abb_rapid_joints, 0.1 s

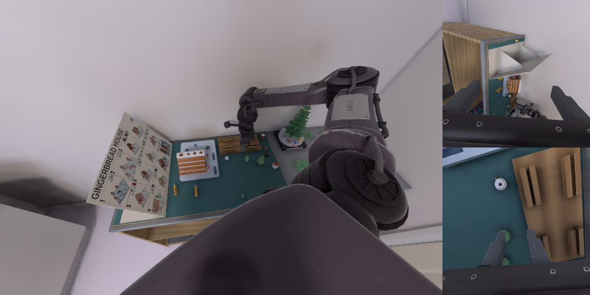R joints 97 72 -123 93 -63 1 -120, 428 -435 101, 0 0 -100, 77 -64 0, 33. L joints 105 146 -86 122 -72 48 138, 262 439 365, 66 -56 -50, 45 -23 86, 110. Torso joints 859. Base. Head -38 52. Camera 112 -46 714, 48 -38 -79, -61 -79 0
T_ROB_R: MoveAbsJ [96.6,72.0,-122.6,93.2,-63.4,0.8,-119.7], vmax, fine, tool0;
T_ROB_R: g_MoveTo 32.6;
T_ROB_L: MoveAbsJ [105.3,145.7,-86.3,122.2,-72.3,47.5,137.7], vmax, fine, tool0;
T_ROB_L: g_MoveTo 110.0;
Set_torso [859.4];
Set_base [0.0,0.0,0.0];
Set_head [-37.9,52.0];

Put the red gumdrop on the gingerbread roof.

T_ROB_R: MoveAbsJ [95.2,76.8,-123.6,89.5,-61.0,1.3,-126.2], vmax, fine, tool0;
T_ROB_L: MoveAbsJ [105.4,145.6,-86.0,122.2,-72.4,47.6,137.9], vmax, fine, tool0;
Set_torso [857.9];
